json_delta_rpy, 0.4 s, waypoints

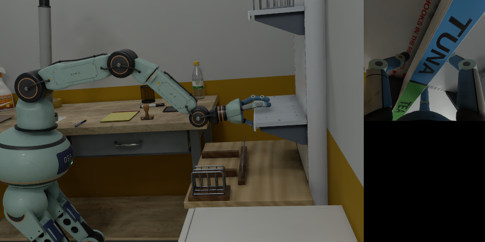R 866 -5 980, 100 3 6, -6 -6 100, 66, tips 0 -43 147, 35 20 146, -34 21 146. Base. Camera 829 -1642 1337, -17 96 -23, 98 15 -9

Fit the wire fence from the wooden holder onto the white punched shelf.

{"arm": {"position": {"x": -16.4, "y": 2.4, "z": -0.2}, "rotation": {"roll": -3.0, "pitch": -5.4, "yaw": -2.2}, "grip": 0.47, "thumb": {"thumb_x": 0.0, "thumb_y": 0.7, "thumb_z": -0.9}, "index": {"index_x": 1.5, "index_y": 0.7, "index_z": -0.1}, "middle": {"middle_x": -1.6, "middle_y": 0.5, "middle_z": 0.1}}, "base": {"forward": 0.6, "left": 0.2, "turn_left": 0.0}}
